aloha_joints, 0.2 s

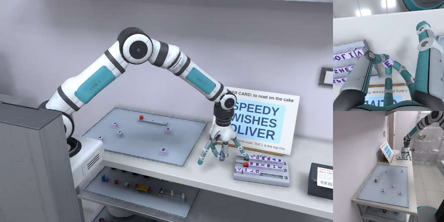R joints 50 45 86 0 49 -82, 448 -467 67, 0 1 -100, 85 52 0, 18, tips 0 -17 146, 93 -30 143, 10 14 146, -9 14 146, -98 -32 141. Torso joints 750. Base. Camera -716 -707 860, 83 34 -45, 37 -93 -2
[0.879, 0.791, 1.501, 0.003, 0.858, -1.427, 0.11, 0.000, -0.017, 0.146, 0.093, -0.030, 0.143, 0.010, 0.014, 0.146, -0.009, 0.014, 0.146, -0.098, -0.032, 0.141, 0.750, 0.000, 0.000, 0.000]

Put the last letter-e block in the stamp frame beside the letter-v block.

[0.927, 0.829, 1.437, -0.003, 0.874, -1.258, 0.02, 0.000, -0.005, 0.139, 0.089, -0.029, 0.145, 0.006, 0.003, 0.140, -0.005, 0.003, 0.140, -0.101, -0.032, 0.139, 0.750, 0.000, 0.000, 0.000]
